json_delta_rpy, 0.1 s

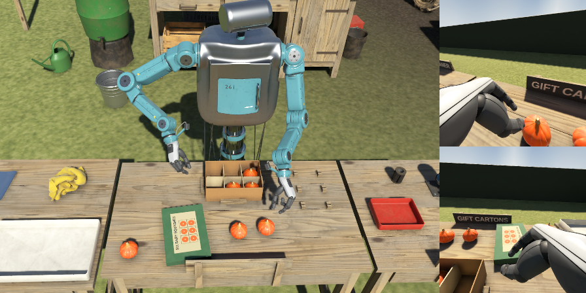R 409 -241 166, 20 58 -79, 95 -33 0, 10, tips 15 29 125, 15 65 126, 7 43 74. L 598 144 115, 42 -45 -79, -73 -69 0, 10, tips 15 -29 124, 15 -64 125, 7 -44 74. Base. Camera 1632 -174 1468, -72 4 -69, 4 100 2

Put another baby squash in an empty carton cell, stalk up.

{"right": {"position": {"x": 0.1, "y": -3.5, "z": 0.4}, "rotation": {"roll": 0.0, "pitch": 0.0, "yaw": -0.2}, "grip": 0.11}, "left": {"position": {"x": 1.9, "y": -2.3, "z": -1.2}, "rotation": {"roll": 0.0, "pitch": 0.0, "yaw": 0.3}}}
